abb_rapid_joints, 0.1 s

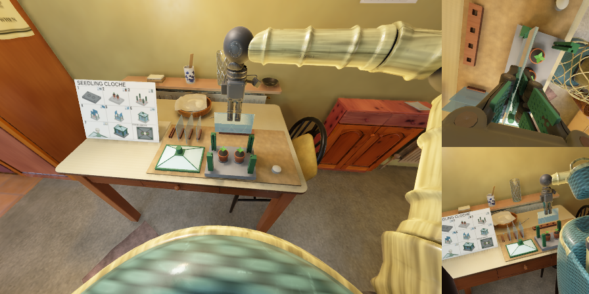R joints 118 31 81 111 114 88 -13, 621 1 989, 0 0 -100, -100 -1 0, 3. Torso joints 470. Camera 130 7 1319, 69 7 -72, 9 -100 0
MoveAbsJ [117.5,31.0,81.4,110.9,114.0,87.7,-13.1], vmax, fine, tool0;
g_MoveTo 2.8;
Set_torso [469.7];

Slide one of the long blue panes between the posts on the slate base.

MoveAbsJ [117.3,31.0,81.3,111.1,113.7,87.4,-13.0], vmax, fine, tool0;
g_MoveTo 0.1;
